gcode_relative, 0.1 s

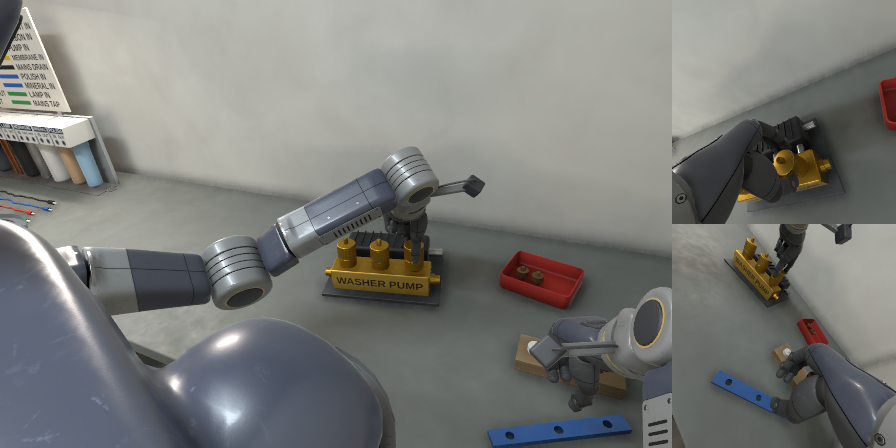R 447 -339 96, 0 0 -100, 84 54 0, 28, tips 15 26 125, 24 68 126, 7 69 126, -10 41 66, -22 39 59. L 638 -38 108, 0 0 -100, -86 -51 0, 36, tips 15 -22 124, 25 -72 125, 6 -73 125, -10 -41 58, -22 -40 53. Base. Camera -1 -334 594, 69 51 -51, 54 -84 -11

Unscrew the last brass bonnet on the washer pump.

T1 G91 G1 X0.0 Y0.3 Z0.1
T2 G91 G1 X0.0 Y0.0 Z0.0 A0.1 B0.1 C-9.8 S43.8
T2 M100 (thumb) 0.0 1.4 0.0
T2 M100 (index) 0.3 -1.0 0.0
T2 M100 (ring) 0.1 0.7 1.9
T2 M100 (little) 0.2 0.0 1.9
